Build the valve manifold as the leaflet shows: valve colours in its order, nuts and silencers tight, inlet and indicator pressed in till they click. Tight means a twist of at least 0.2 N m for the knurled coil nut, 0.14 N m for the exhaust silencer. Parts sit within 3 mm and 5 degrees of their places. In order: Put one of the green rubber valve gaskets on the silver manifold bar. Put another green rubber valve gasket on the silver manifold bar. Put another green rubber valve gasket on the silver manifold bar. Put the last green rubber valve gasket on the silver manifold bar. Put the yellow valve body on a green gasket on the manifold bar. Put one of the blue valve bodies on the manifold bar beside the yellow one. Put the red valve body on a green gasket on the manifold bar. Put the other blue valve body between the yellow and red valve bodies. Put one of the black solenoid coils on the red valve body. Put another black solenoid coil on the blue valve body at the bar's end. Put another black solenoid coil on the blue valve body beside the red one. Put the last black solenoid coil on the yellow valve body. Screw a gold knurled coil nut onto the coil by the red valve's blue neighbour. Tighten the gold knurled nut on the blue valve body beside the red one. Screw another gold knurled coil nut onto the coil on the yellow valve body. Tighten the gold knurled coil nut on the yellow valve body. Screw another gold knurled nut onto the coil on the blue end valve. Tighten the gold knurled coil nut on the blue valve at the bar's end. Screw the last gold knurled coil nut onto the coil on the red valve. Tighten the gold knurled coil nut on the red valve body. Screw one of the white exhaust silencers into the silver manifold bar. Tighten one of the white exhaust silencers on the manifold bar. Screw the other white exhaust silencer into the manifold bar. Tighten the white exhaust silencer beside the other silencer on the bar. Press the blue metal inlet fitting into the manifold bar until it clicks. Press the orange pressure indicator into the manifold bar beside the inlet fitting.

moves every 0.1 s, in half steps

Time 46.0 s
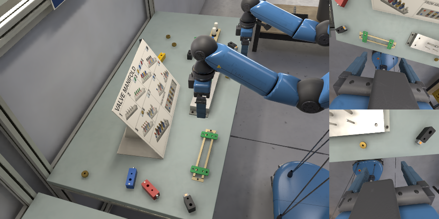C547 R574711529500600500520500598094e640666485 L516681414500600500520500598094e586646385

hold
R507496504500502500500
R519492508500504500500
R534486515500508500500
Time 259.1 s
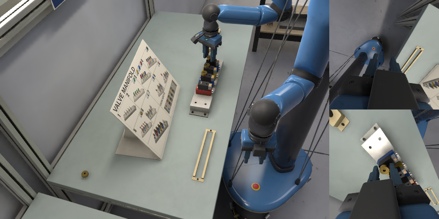C547 R533714521500600500570500429032e610667537 L553707374500600500401500512036e604671431

R500498500500386500500
R500500500500384500500
R500500500500384500500
R500500500500382500500
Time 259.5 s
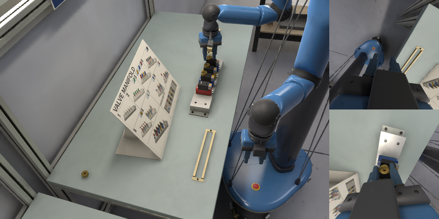C547 R533713521500600500598500520032e610667537 L553707374500600500401500512036e604671431

R500500500500384500500
R500500500500384500500
R500500500500384500500
R500500500501384498500
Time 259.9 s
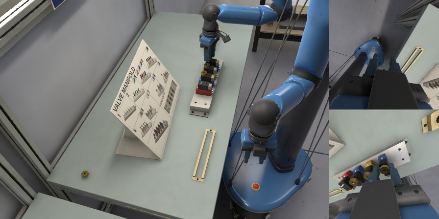C547 R533713521500600500547500589032e610667537 L553707374500600500401500512036e604671431

R500500500501384498500
R500498500500384500500
R500498500500384500500
R500500500500384500500
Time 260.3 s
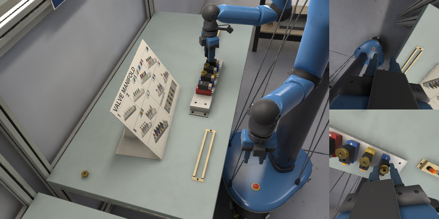C547 R533713520500600500461500592032e610667537 L553707374500600500401500512036e604671431

R500500500500384500500
R500500500500384500500
R500500500500384500500
R500500500500384500500
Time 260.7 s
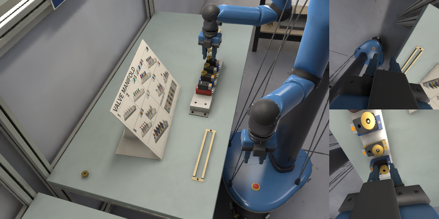C547 R533713520500600500404500528032e610667537 L553707374500600500401500512036e604671431

R500500500500384500500
R500500500500384500500
R500498500500384500500
R502498501500384500500
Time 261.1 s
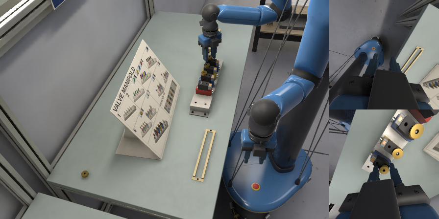C547 R533713520500600500418500443032e610667537 L553707374500600500401500512036e604671431

R500500500500384500500
R500500500500384500500
R500500500500386500500
R500500500500418500500
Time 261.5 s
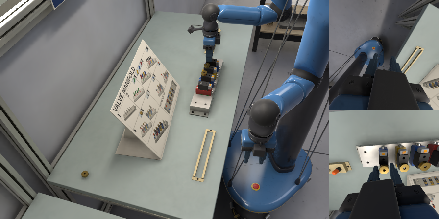C547 R533713520500600500488500401032e610667537 L553707374500600500401500512036e604671431

R500500500500466500500
hold
R500498500499500502500
hold
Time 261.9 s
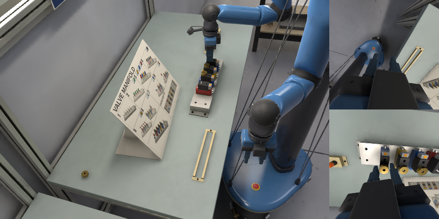C547 R533713520500600500496500400032e610667537 L553707374500600500401500512036e604671431

R502500501500500500468
hold
R500500500
hold
hold
